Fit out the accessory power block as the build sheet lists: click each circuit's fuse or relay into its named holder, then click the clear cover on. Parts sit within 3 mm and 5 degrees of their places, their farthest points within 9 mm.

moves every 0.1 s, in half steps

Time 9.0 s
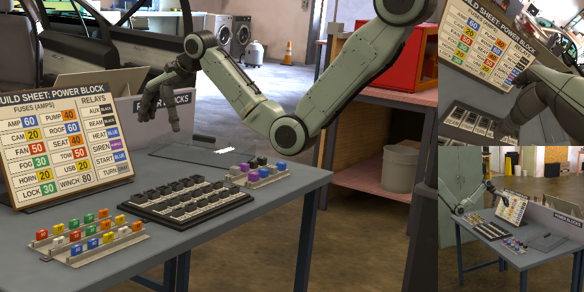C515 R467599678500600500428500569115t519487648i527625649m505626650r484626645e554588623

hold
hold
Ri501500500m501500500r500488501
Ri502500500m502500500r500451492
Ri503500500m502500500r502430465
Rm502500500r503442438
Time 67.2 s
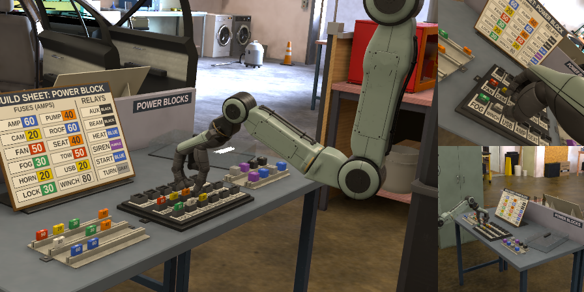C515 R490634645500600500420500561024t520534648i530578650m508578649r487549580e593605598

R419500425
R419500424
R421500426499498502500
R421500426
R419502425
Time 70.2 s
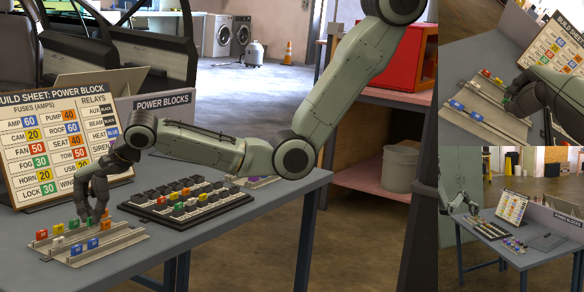C515 R436637595499600499419500559003t520544648i531566650m508567649r487549577e548593591

R530436539i496484493m499487493r500500496
R548460562t504530487i497482493r500500497
R559488577501500498500r500500497
R563502585r500501497
R565502584
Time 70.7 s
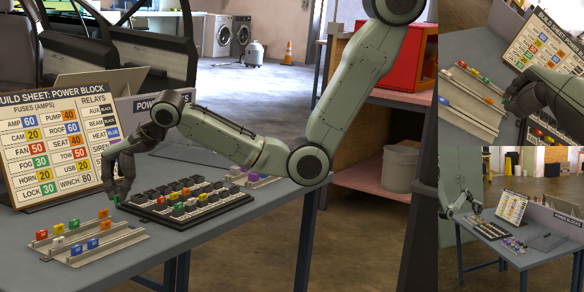C515 R451630614500600499419500559002t520544648i532565650m509567649r487549572e559598597

R565502584i495484493m498486493r500501497
R563500583
R563500583r500501497
R563500583
R561502582
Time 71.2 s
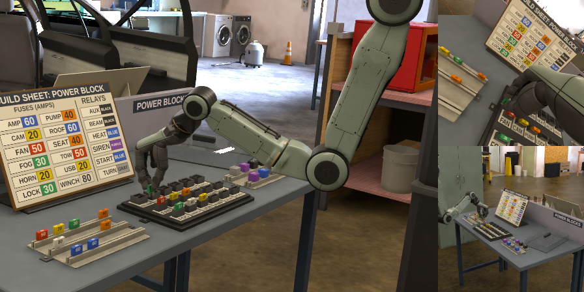C515 R467630635500600499419500559003t519545648i530565650m507567649r487551568e573602602

R562502580
R564500581
R563498583
R563500583
R561502582
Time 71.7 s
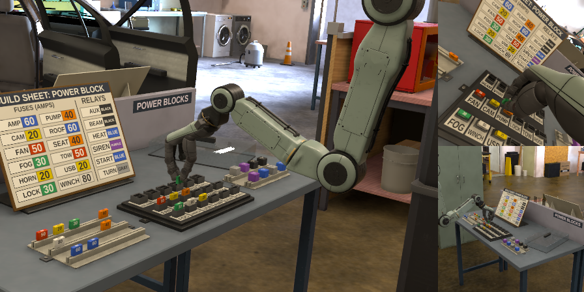C515 R486630660500600499419500559003t519545648i530565650m507567649r487551568e582604605

R560504580
R556508574
R539522551
R519532524
R504522508
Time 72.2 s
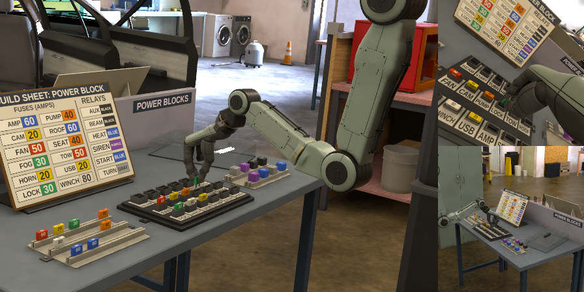C515 R497635674500600499419500559003t519545648i530565650m507567649r487551568e585604606

hold
R498500499
hold
hold
R500506500500504500500
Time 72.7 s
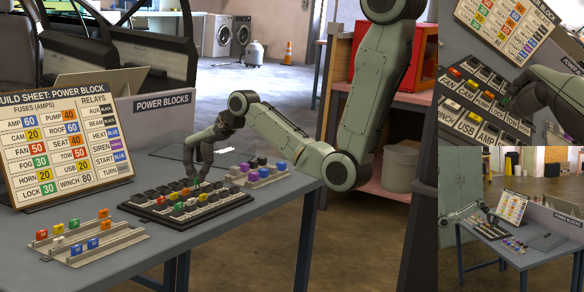C515 R496636674500600500419500559003t519545648i530565650m507567649r487551568e585604606

R500514500502508501500
R501522498
R501528498
R500532500
R500534500
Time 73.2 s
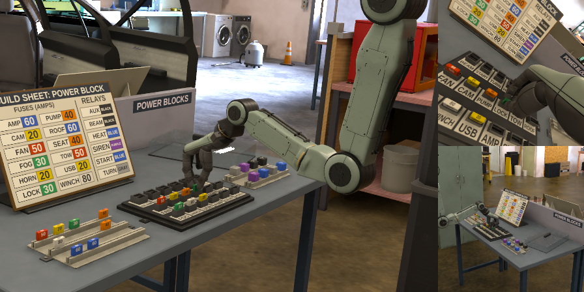C515 R496642674499600501421499562002t519544648i530565650m507567649r487551568e587604605

R503532499
R503528499498500499500
R500516500
R500500500
R500498500
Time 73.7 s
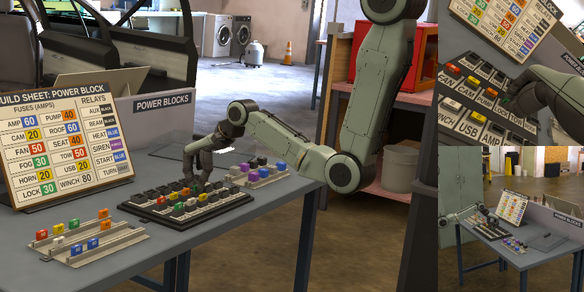C515 R496642674499600500422499562002t519544648i530565650m507566649r487551568e587604604

hold
hold
Rt502516495i499492497m500493497
Rt500499500i500499500m500499500
Ri500501500m500501500
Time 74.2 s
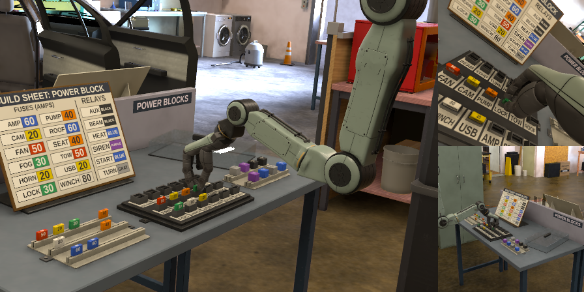C515 R496642674499600500421499562005t519542649i531566651m507567650r487551568e587604605

hold
Rt500500499m500501499
Ri500501500m500501500
Rt500496500i499505500m500505500r500500501
Rt500491500i500513500m500509500r500498505
Ri500510499m501508500r500497507
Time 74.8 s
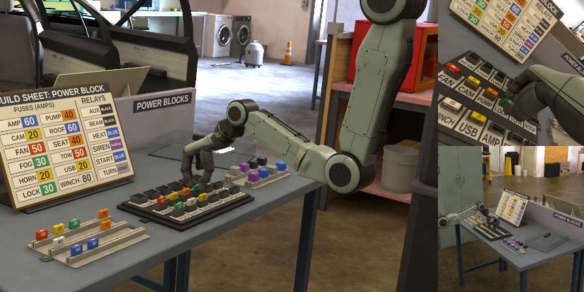C515 R496642674499600500421500562021t519536648i530576650m507575649r487549571e587604605

Rt501497500r500498508
Ri500501500r500500506
hold
R499486497i500499500r500500502
R495458492t500500501
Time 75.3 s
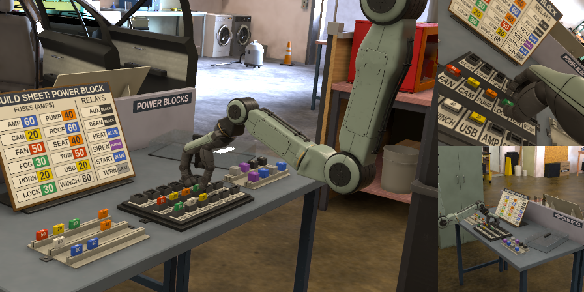C515 R496639674499600500421499562024t520535648i530578650m508578649r487548579e587604605

R481452470r500500501
R464472436
R451490412
R446498403500498500500
R444500403
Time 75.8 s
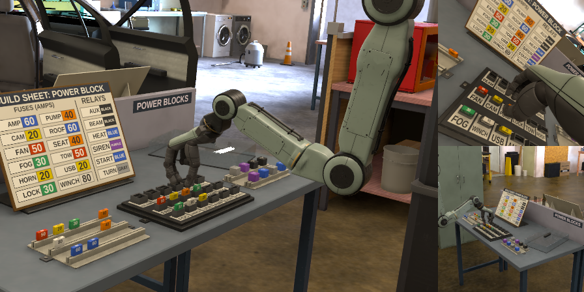C515 R485634653499600501421499562024t520534649i530578650m508578649r487548579e585604603

R445502405498498499500
R445502405
R445502405
R445500405
R445500405498498499500
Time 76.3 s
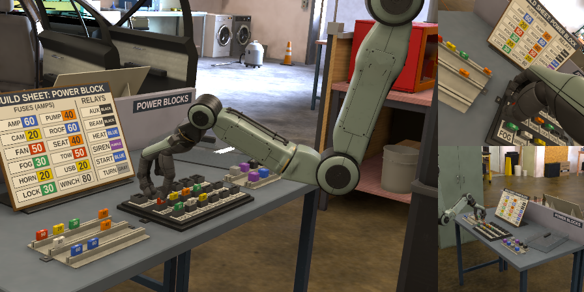C515 R470634627500600500421500561024t520534649i530578650m508578649r487548579e578603600

R445500405
R447502406499498502500
R447502406499498502500
R445500405
R445500405498498499500
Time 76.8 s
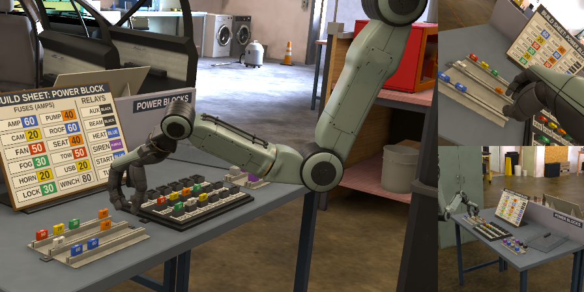C515 R455634600500600501420500560024t520534649i530578650m508578649r487548579e566600594

R445500405
R446502408
R446506408499498502500
R459516425
R477532458
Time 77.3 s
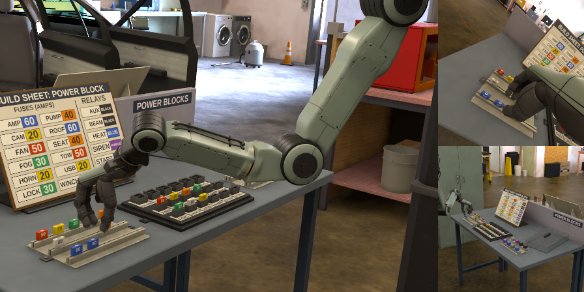C515 R442636578500600501419500559024t520534649i530578650m508578649r487548579e551594585

R491532484
R498516499
hold
hold
R500500500
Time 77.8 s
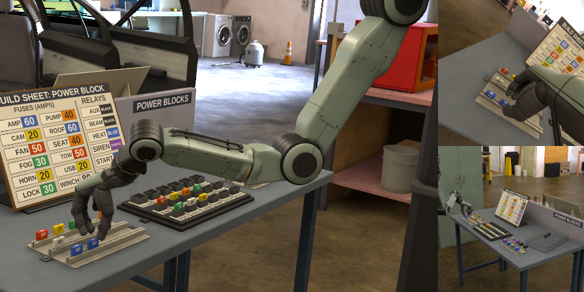C515 R441640576500600500419500559024t520534649i530578650m508578649r487548579e550593584

R498508499t500504499i500497500m500497500
R498520499t500506499i500496500m500496500
R500524500t500505500i500496500m500496500
R501518498t500503500i500496500m500496500
R501508498t500503500i500496500m500496500
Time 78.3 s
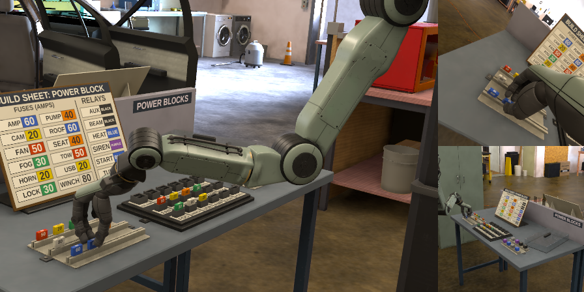C515 R440645576500600500419500559013t520540649i530572650m508572649r487548579e551593584

Rt500504500i500495500m500496500
Ri500495500m500496500
Rt500504500i500495500m500496500
Rt500499500i500499500m500495500
Rt500506498i500497499m500498499
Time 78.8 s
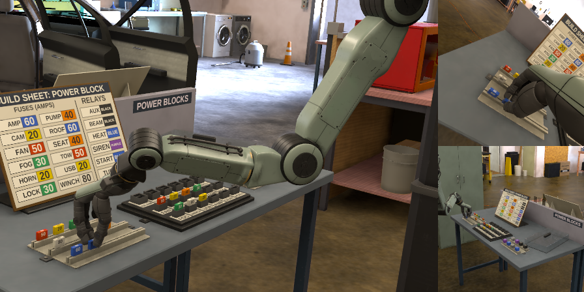C515 R440645576500600500419500559007t520542649i531568650m508567650r487548579e551593584

R500488500t502519493i498492496m499494496r500500497
R500462500t503530487i497486494m499489493r500500496
R509440512t504531487i497485494m499487493
R523430530r500500497
R539446551r500500497
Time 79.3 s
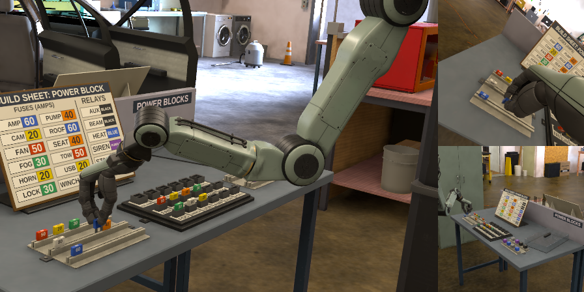C515 R443634578499600500419499559003t520546648i530567650m508568649r487548575e552594585

R553476571t503528487i497484493r500500497
R561496582r500501497
R565502584r500501497
R565502584
R565500584r500501497
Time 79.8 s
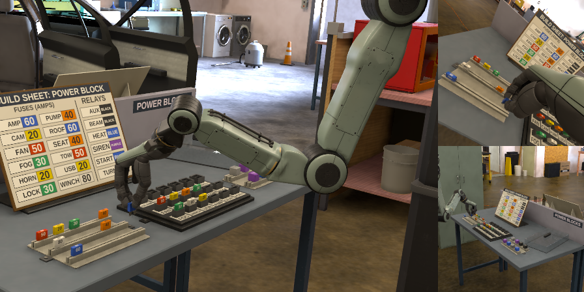C515 R459630600499600500419500559002t520546647i531567650m508568649r487549570e568601594

R563500583
R563500583
R564502581m499486493r500502499
R563502583
R563500583
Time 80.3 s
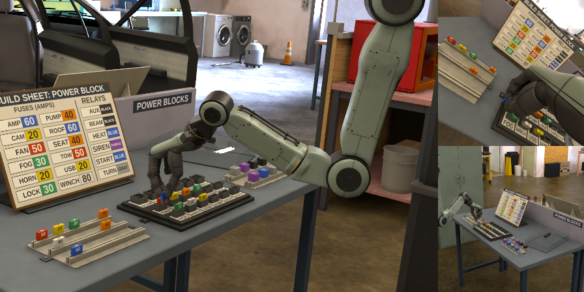C515 R478630625499600499419500559002t520546647i531567650m509567649r487552568e584604598

R563500583501500498500
R561500582
R562500580
R564500581
R563500583
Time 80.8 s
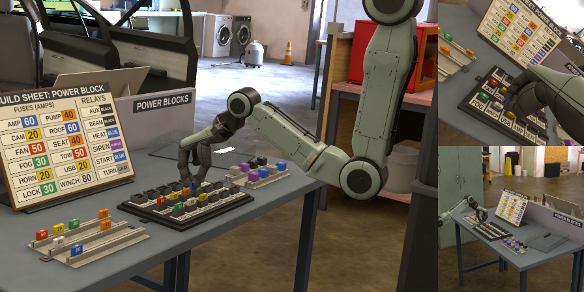C515 R496630648500600499419500559002t520546647i531567650m509567649r487552568e594605598

R563502583
R560504580
R547514564
R527530537
R512530515
